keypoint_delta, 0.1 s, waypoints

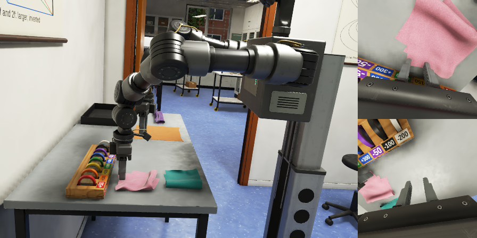R -117 342 1120, 0 100 0, 13 0 99, 29. L -161 447 920, 0 100 0, 26 0 -97, 31. Base. Camera 464, 2 25 97, 100 -9 0

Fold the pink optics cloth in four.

R500500500 L500506500
